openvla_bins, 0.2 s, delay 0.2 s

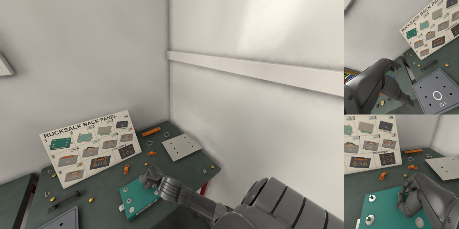R -139 338 581, -60 68 42, -3 -54 84, 0, tips 18 36 107, 19 54 108, 6 43 69, -10 41 62, -21 40 56. L -511 261 253, 0 84 54, 57 45 -69, 96, tips 15 12 123, 21 -106 124, 4 -106 125, -13 -107 122, -28 -104 102. Base. Head -35 33. Camera 1496, 0 -84 -54

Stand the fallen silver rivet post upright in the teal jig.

129 131 130 128 128 128 0 128 128 128 128 128 128 128 128 128 128 128 128 128 128 128 128 128 128 128 128 128 255 128 128 128 128 128 128 128 128 128 128 128 128 128 128 128 128 128 128 128 128
